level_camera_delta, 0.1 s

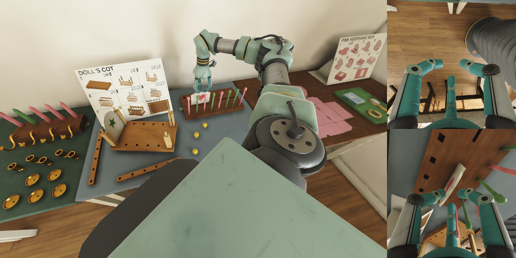R 45 470 617, 0 100 0, 24 0 -97, 27, tips 0 -22 147, 19 11 147, -19 11 147. L -483 283 -118, 0 100 0, 70 0 72, 38, tips 0 27 147, 23 -14 147, -23 -13 147. Base. Head -46 54. Camera 608, 0 81 58, 100 0 0

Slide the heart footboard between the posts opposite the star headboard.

R500519499500500500499t500500500i500500500m500500500 L500500500500500500501t500500500i500500500m500500500 B500500500
